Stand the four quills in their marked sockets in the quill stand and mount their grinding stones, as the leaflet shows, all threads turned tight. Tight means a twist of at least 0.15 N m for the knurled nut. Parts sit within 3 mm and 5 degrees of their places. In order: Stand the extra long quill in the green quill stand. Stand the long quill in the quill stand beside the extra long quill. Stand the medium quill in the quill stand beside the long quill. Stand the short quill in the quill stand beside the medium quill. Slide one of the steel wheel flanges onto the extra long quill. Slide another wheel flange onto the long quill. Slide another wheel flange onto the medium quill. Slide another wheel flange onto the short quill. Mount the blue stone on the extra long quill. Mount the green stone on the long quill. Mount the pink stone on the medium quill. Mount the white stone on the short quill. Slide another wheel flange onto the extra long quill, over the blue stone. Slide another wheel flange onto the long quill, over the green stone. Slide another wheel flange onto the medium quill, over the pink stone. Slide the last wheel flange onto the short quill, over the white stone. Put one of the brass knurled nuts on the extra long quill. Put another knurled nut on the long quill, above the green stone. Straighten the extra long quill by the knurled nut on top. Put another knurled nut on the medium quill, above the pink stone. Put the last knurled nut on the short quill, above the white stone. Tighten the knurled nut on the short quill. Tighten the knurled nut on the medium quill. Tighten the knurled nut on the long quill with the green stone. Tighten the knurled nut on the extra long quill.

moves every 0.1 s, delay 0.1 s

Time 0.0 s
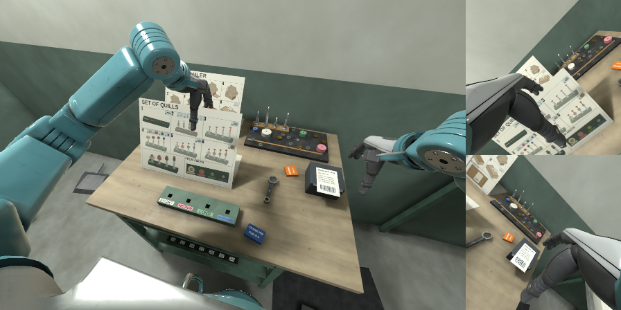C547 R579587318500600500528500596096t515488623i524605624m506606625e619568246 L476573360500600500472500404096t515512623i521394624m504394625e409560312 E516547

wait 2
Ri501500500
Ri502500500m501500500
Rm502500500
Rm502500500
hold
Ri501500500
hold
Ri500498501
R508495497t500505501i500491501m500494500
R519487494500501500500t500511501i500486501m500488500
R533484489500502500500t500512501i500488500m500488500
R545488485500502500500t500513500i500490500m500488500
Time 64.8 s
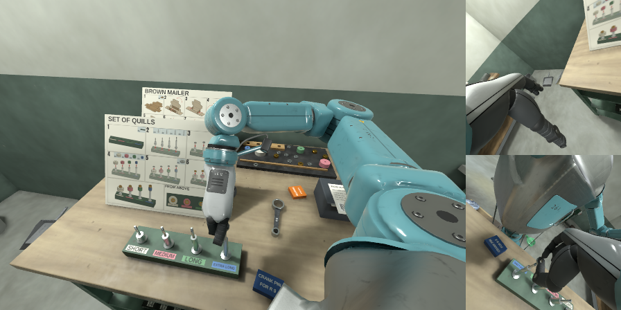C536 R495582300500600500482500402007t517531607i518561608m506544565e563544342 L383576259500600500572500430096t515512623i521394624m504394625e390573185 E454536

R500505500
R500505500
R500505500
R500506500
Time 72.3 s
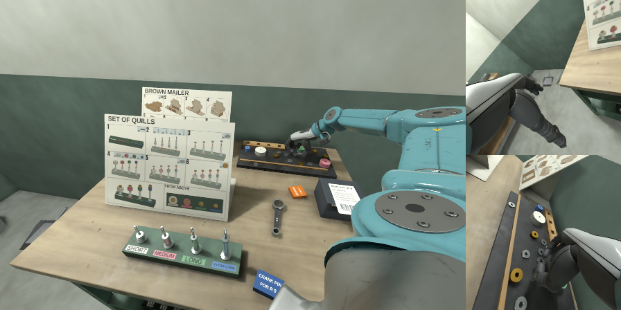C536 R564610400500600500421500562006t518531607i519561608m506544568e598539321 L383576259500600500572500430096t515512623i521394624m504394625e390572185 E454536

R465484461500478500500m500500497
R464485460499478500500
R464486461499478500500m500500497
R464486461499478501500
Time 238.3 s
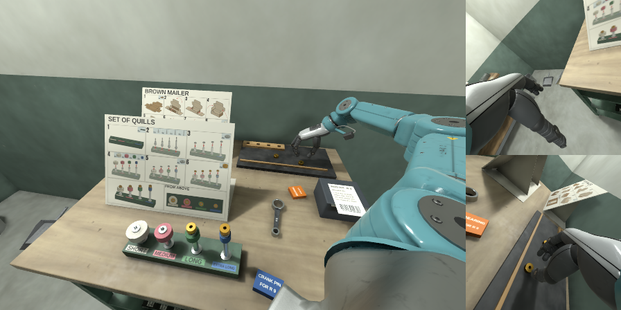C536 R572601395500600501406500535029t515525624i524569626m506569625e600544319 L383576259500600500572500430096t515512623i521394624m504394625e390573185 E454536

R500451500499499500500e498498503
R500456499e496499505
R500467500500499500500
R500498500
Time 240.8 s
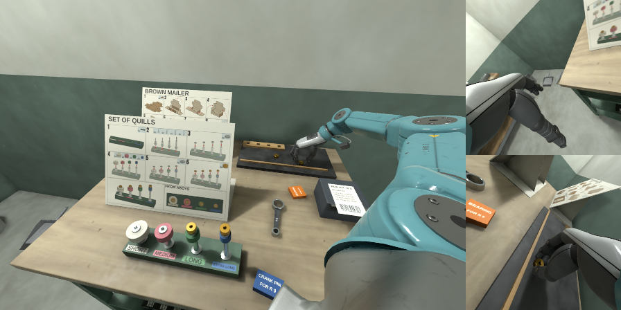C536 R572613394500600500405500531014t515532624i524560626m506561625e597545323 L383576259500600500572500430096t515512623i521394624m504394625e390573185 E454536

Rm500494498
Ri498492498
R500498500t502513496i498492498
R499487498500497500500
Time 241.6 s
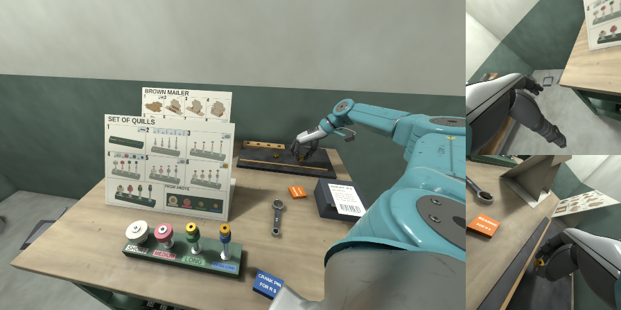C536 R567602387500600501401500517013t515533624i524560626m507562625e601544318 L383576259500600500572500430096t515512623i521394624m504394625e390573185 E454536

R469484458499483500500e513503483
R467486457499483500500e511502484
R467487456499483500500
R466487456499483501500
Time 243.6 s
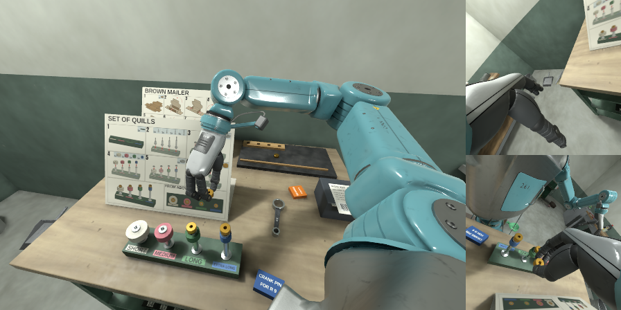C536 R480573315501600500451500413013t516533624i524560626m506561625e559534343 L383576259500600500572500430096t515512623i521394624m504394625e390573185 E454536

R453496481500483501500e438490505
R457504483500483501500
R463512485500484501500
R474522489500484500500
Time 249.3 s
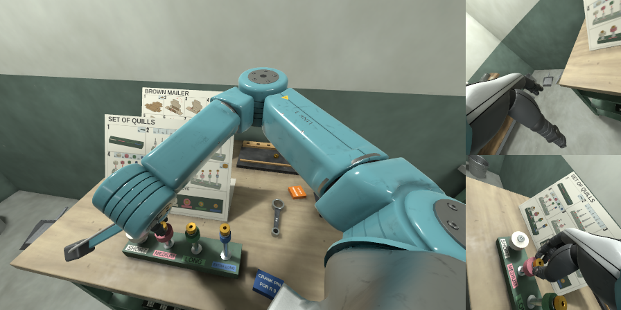C536 R458590306503600499459502591017t515530624i524561626m506563625e515526338 L383576259500600500572500430096t515512623i521394624m504394625e391573185 E454536

R502452502500488500500t500495500i500508500m500506500
R505447502500484500500
R512447506500483500500e539477503
R520449510500483500500
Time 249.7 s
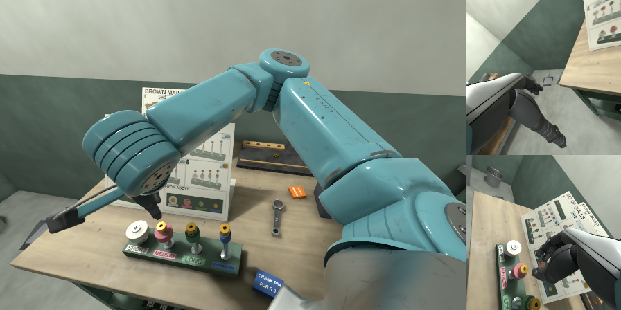C536 R459572307502600500445501584026t514526624i524567626m506568625e523519339 L383576259500600500572500430096t515512623i521394624m504394625e391573185 E454536

R530456515500483500500i499500500
R537464519499483500500
R543473523499484500500
R546480525500485500500
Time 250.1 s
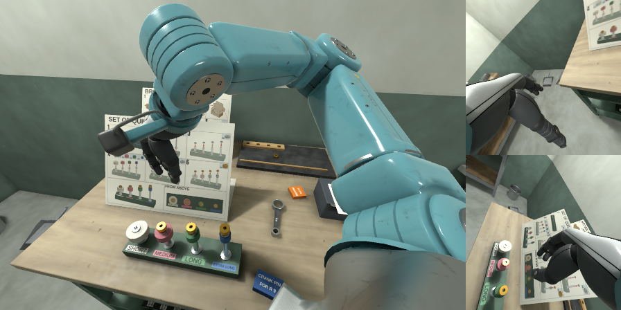C536 R470553313502600500426501567029t514525624i524569626m506569625e546516341 L383576259500600500572500430096t515512623i521394624m504394625e391573185 E454536

R548488525500486499500
R549493526500487499500
R549497528500487500500
R548500531500488500500
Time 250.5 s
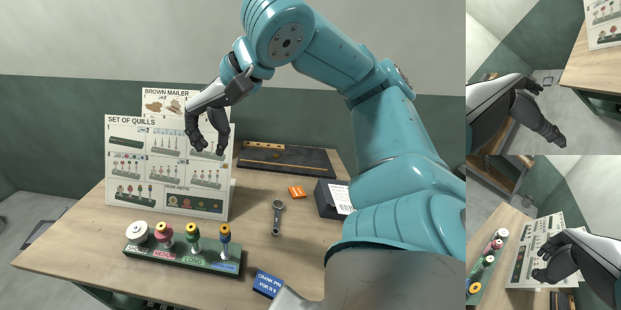C536 R493547325501600500412501548029t514525624i523569626m506569625e580530334 L383576259500600500572500430096t515512623i521394624m504394625e391573185 E454536

R546502534500490499500
R544505536500491499500
R541507538501492499500
R538510540501493500500e519515483
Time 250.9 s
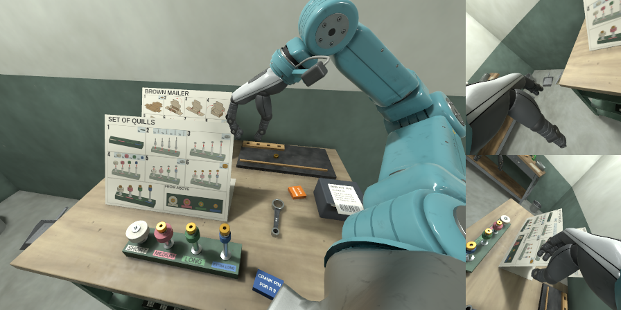C536 R513548340501600500406501535029t514525624i523569626m506569625e596539324 L383576259500600500572500430096t515512623i521394624m504394625e391573185 E454536

R535512543500494500500e512512488
R532514545500495499500e507507493
R529516546501496499500e503502498
R526517547501497500500e499500502
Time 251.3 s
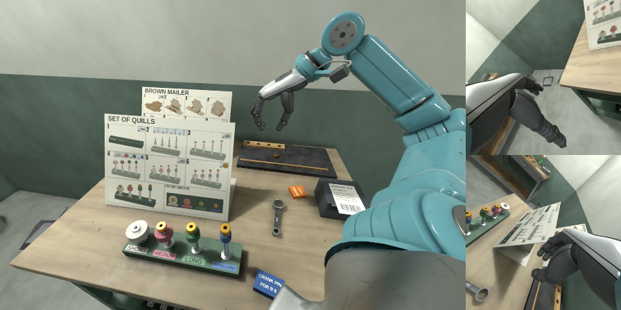C536 R527553358501600500404501527029t514525624i523569626m506569625e600543320 L383576259500600500572500430096t515512623i521394624m504394625e391573185 E454536

R523519548e496498506
R520521548e492497509
R518524547
R517527545501501499500
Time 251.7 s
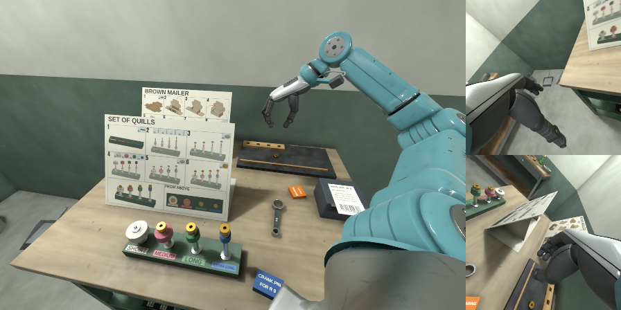C536 R537561379500600500403500525029t514525624i523569626m506569625e597542323 L383576259500600500572500430096t515512623i521394624m504394625e390573185 E454536

R516529542501503499500
R514532539501504500500
R512536535501504500500
R511539530501505500500
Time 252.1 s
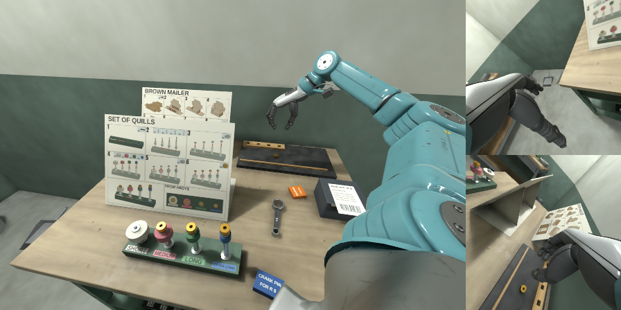C536 R544574396500600500404500529029t514525624i523569626m506569625e591540328 L383576259500600500572500430096t515512623i521394624m504394625e390573185 E454536

R508542524501505499500
R506545518500506499500
R503547512500506500500
R502546507501506500500
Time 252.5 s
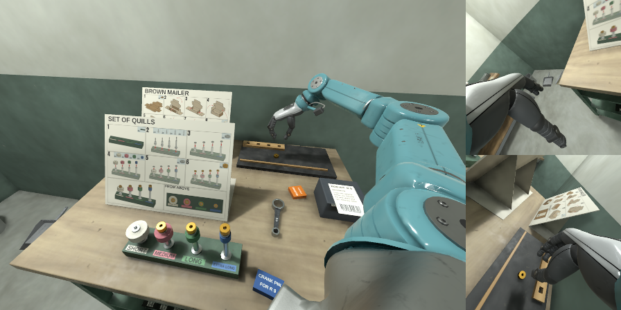C536 R548593405500600499407501536029t514525624i523569626m506569625e587542331 L383576259500600500572500430096t515512623i521394624m504394625e391573185 E454536

R500540503501506500500
R500533500500505500500
R500520499
R500507500
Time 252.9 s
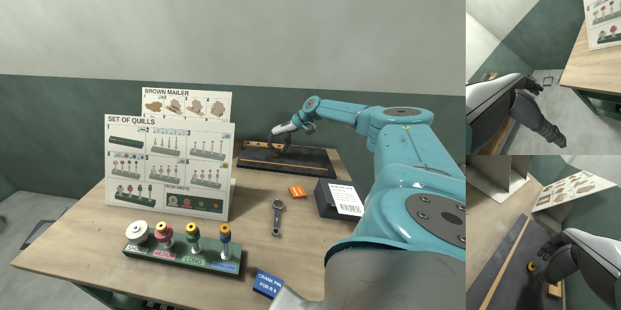C536 R548608406500600499410501543029t514525624i523569626m506569625e586544332 L383576259500600500572500430096t515512623i521394624m504394625e390573185 E454536

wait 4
R500499500
hold
hold
hold
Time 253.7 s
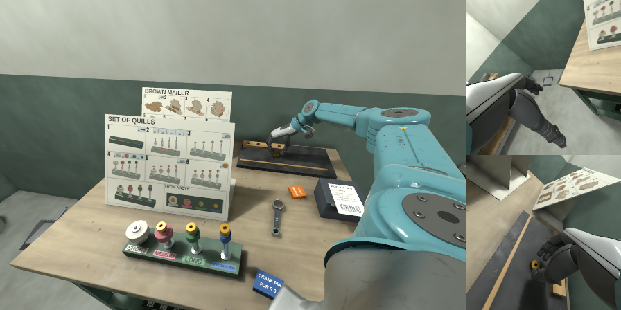C536 R548609406500600500410501543029t514525624i523569626m506569625e586544332 L383576259500600500572500430096t515512623i521394624m504394625e390573185 E454536

R499506501t501505500i500494500m501496500
R499512501
R500512500t500505500i500494500m500496500
R500507500t500504500i500494500m500495500
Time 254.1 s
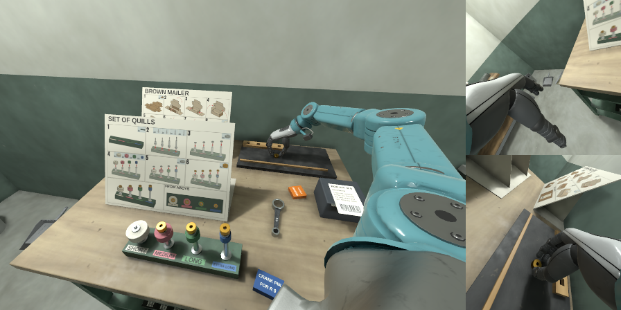C536 R548613407500600500410501543019t515530624i524563626m507565625e585545332 L383576259500600500572500430096t515512623i521394624m504394625e391573185 E454536

R500503500t500499500i500494500
Ri500499499m500495500
Rt500501500i500498499m499500500
Rt501509498i500496499m500499499
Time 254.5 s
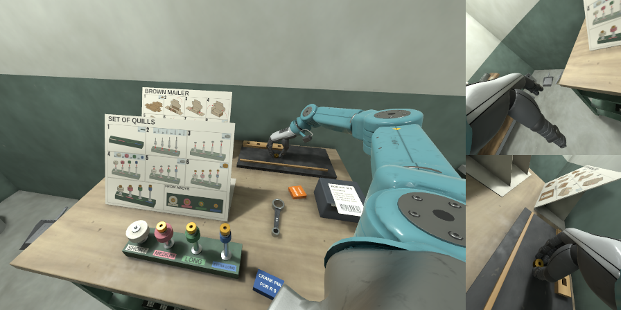C536 R548613407500600500410500543017t515528625i524560625m506561625e584545333 L383576259500600500572500430096t515512623i521394624m504394625e391573185 E454536

Rt501514496i499493498m500497498
Rt501515496i499492498m500495498
Rm500494498
R500499500
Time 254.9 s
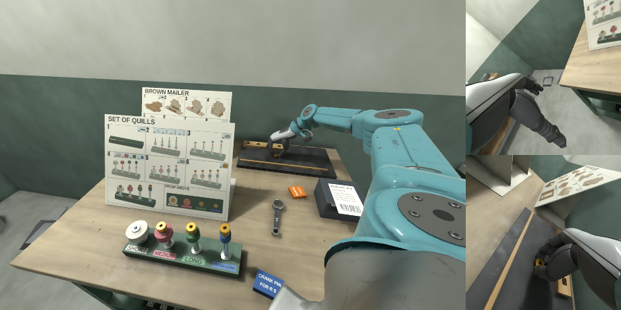C536 R548613407500600500410500543014t514532624i525559626m507562625e585545333 L383576259500600500572500430096t515512623i521394624m504394625e390573185 E454536

R500489500t502513496
R500476500
R500465499
R500460497
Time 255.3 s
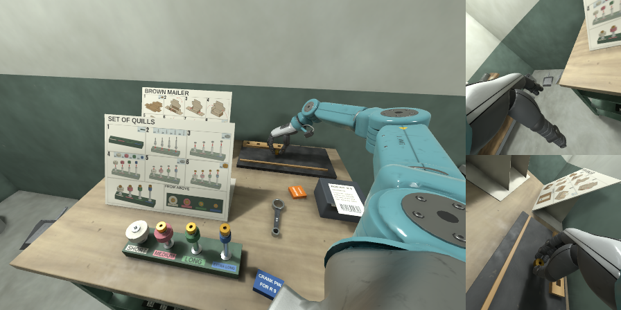C536 R548605406500600500410500543013t514532624i525559626m507562625e587544331 L383576259500600500572500430096t515512623i521394624m504394625e390573185 E454536

R499458492
R499461487
R500477484
R500494484t503513496i498492497m499493497
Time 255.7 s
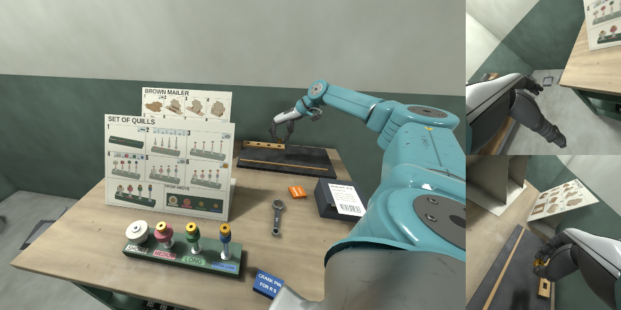C536 R548590402500600500410500543013t514532624i525559626m507562625e593542327 L383576259500600500572500430096t515512623i521394624m504394625e390573185 E454536

R499502490
hold
hold
hold
R500499500
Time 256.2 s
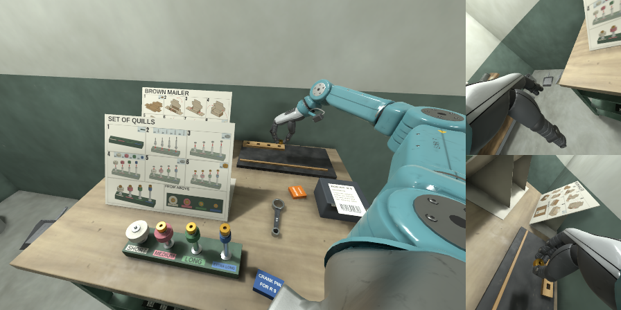C536 R548590399500600500410501543013t515532624i525558626m506561625e595542325 L383576259500600500572500430096t515512623i521394624m504394625e390573185 E454536

R500497500 L500497500
R500492500501500501500e501491499 L500492500e502493500
R501487500e501484499 L501486500e504487499
R501482499e501480499 L501481499e506482498
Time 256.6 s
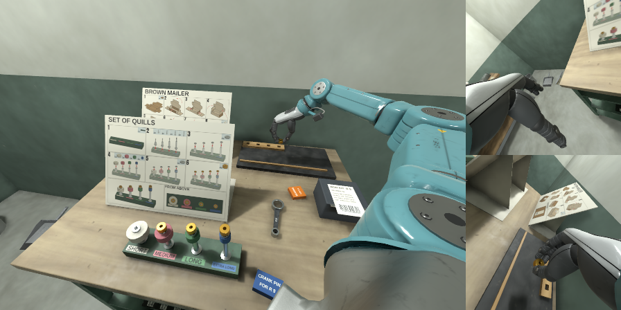C536 R547590400500600500410499543013t515532624i525558626m506561625e594541325 L383575259500600500572500430096t515512623i521394624m504394625e390573186 E454536

R500478500e500478500 L501479499e506480498
R500474500e499476500 L500475500e505476500
R501471499e500476500 L500471500e504474502
R500472500e499477500 L500472500e504475501
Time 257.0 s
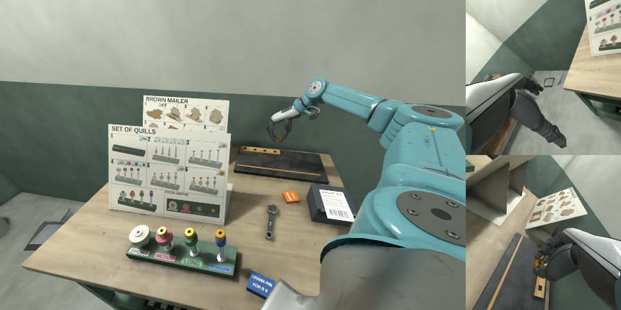C536 R544588402499600500410499543013t515532624i525558626m506561625e591541328 L380574262500600500572500430096t515512623i521394624m504394625e390572189 E454536

R500476501e499478500 L500476500501500501500e504477499
R500479500e499480500 L500479500e504479498
R500480500e500481500 L500480500500500500500e504479499
R500481500e499481500 L500481500e504480499
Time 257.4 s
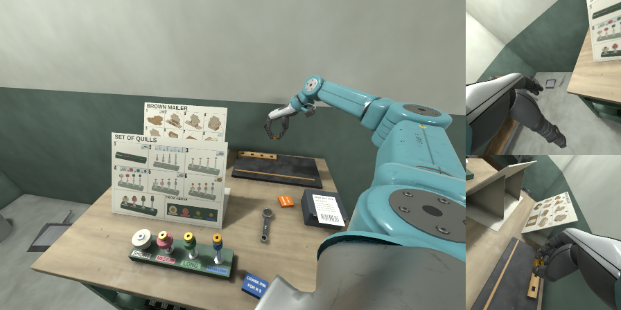C536 R542588405499600500410499543013t515532624i525558626m506561625e588542330 L377573264500600501572501430096t515512623i521394624m504394625e389572191 E454536

R500482500e499482500 L500482500e504480499
R500481500e499483500 L500482500e504481499
R500481500e499483500 L500481500e504481499
R499480500e499482500 L500480500e504479499
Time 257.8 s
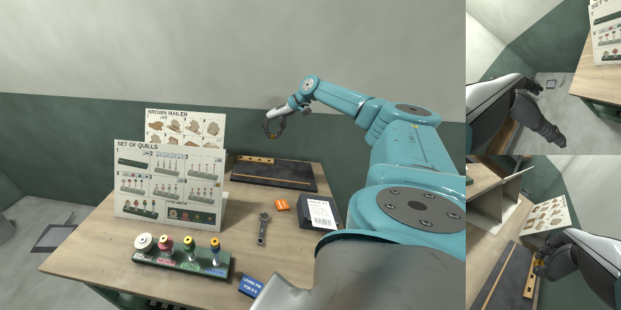C536 R540588407500600500410499543013t515532624i525558626m506561625e586543332 L376574266500600501572500430096t515512623i521394624m504394625e389572193 E454536

R500479500e499481500 L500479500e504478499
R500478500e499480500 L500478500e504478500
R500479500e499480500 L500479500e504478500
R500479500e499480500 L499479500e503478500
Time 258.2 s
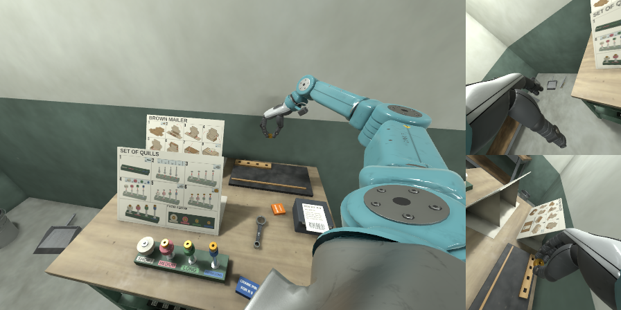C536 R538589409499600500410499543013t515532624i525558626m506561625e584544334 L374574268500600501572501430096t515512623i521394624m504394625e388572194 E454536

R500480500e499481500 L499480500e503479500
R499479500e498482500 L500480500e503480500
R500480500e498483500 L500480500e503480500
R500481500e498483500 L500481500e503480501
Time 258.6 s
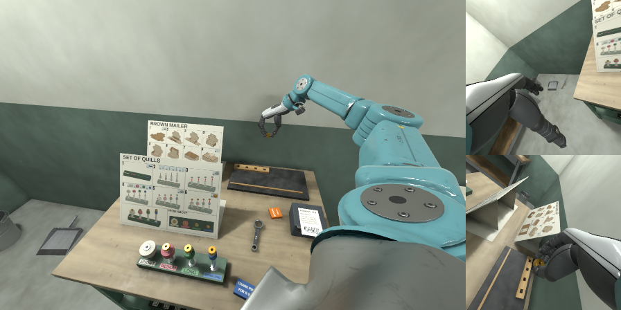C536 R536589410499600500410499543013t515532624i525558626m506561625e582545335 L372574269500600501572501430096t515512623i521394624m504394625e388572196 E454536

R500481500e498483500 L500481501e503481501
R500483500e498484500 L500483501500500500500e504482500
R500487500e498485500 L500487500e504484499
R500493500 L500493500e503491499
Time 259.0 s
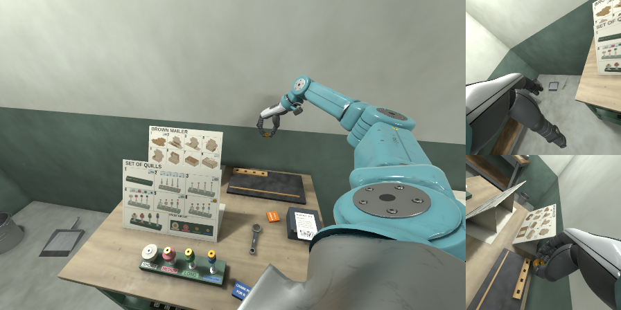C536 R535590411500600500410499543013t515532624i525558626m506561625e580547336 L371576271500600501572500430096t515512623i521394624m504394625e388574197 E454536

R500497500500500499500 Le501498501
hold
hold
hold
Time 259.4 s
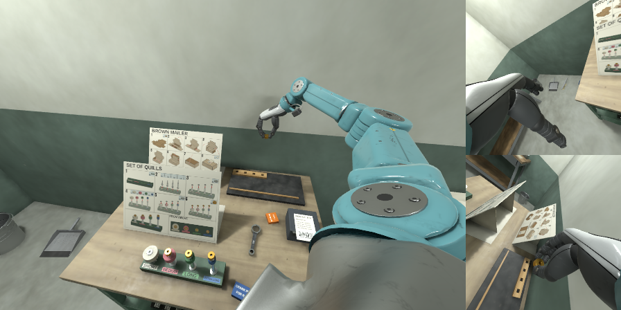C536 R535591411500600500410500543013t515532624i525558626m506561625e580547336 L371577271500600500572500430096t515512623i521394624m504394625e389574197 E454536

R500499500
B501501499
B503508496
B508519491
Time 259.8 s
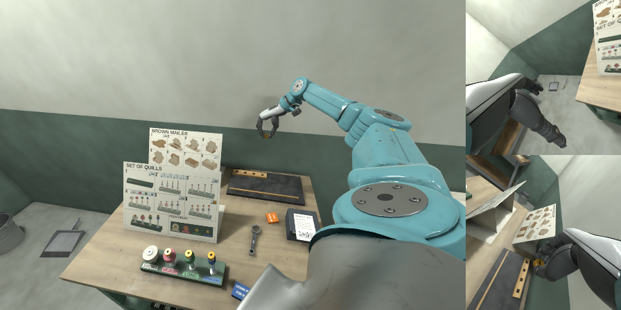C536 R535591411500600500410500543013t515532624i525558626m506561625e579547336 L371576271500600500572501430096t515512623i521394624m504394625e388574196 E454536

R498498498500500500500 B514530486
R496498498 B519539482
B522547478
B524553475
